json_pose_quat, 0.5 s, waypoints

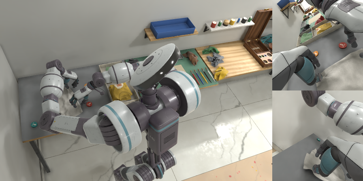R 574 163 71, 4 24 -97, 14 96 24, 30, tips 21 32 153, 30 83 155, 6 83 154. L 758 136 71, 1 15 -99, 8 98 15, 26, tips 21 -35 153, 30 -81 155, 6 -81 154. Base. Camera -381 511 1531, 45 -42 -78, -58 -81 10
{"right": {"position": [0.574, 0.163, 0.071], "rotation": [0.012, 0.072, 0.990, 0.122], "gripper": 0.030, "thumb": [0.021, 0.032, 0.153], "index": [0.030, 0.083, 0.155], "middle": [0.006, 0.083, 0.154]}, "left": {"position": [0.758, 0.136, 0.071], "rotation": [0.001, 0.042, 0.996, 0.077], "gripper": 0.026, "thumb": [0.021, -0.035, 0.153], "index": [0.030, -0.081, 0.155], "middle": [0.006, -0.081, 0.154]}, "base": [0.000, 0.000, 0.000]}

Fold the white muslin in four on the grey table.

{"right": {"position": [0.572, 0.188, 0.117], "rotation": [0.013, 0.332, 0.942, 0.048], "index": [0.030, 0.084, 0.154]}, "left": {"position": [0.780, 0.240, 0.146], "rotation": [-0.003, -0.114, 0.994, 0.003], "thumb": [0.022, -0.035, 0.153], "index": [0.029, -0.081, 0.154], "middle": [0.006, -0.082, 0.155]}}
